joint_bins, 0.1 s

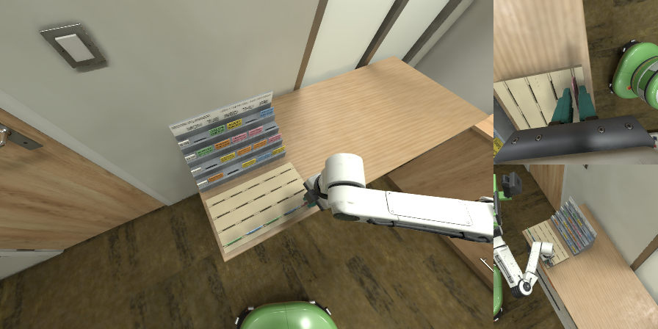R joints 72 71 -129 134 49 -79 -39, 646 -40 36, 0 0 -100, -93 -37 0, 15. Torso joints 520. Base. Head -4 62. Camera 506 190 596, 47 -4 -88, -8 -100 0

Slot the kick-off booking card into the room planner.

128 128 128 128 128 128 128 0 128 128 128 128 128 128
